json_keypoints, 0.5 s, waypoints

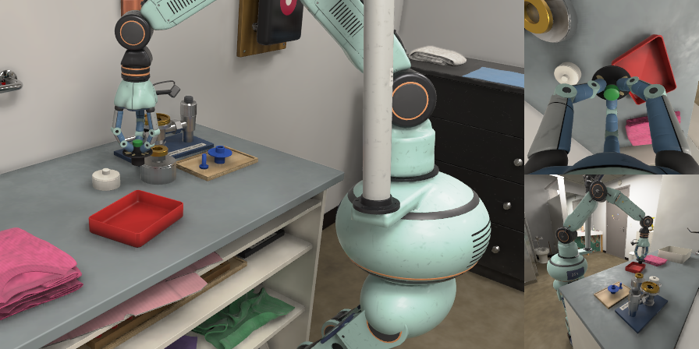R 419 355 145, -1 0 -100, -63 77 0, 18, tips 0 -17 145, 15 8 146, -14 8 146. Base. Camera -522 1158 607, 55 -74 -39, -79 -61 7
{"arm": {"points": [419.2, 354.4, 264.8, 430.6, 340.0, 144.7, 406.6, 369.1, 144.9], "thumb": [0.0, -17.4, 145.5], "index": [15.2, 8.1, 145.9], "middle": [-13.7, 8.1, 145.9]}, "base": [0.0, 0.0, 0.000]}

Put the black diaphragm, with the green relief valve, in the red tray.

{"arm": {"points": [335.2, 453.5, 238.5, 341.3, 445.6, 118.4, 326.9, 463.0, 118.6], "thumb": [0.0, -8.3, 141.5], "index": [2.1, 0.4, 138.0], "middle": [-1.5, 2.1, 139.7]}, "base": [-0.1, 0.0, 0.000]}
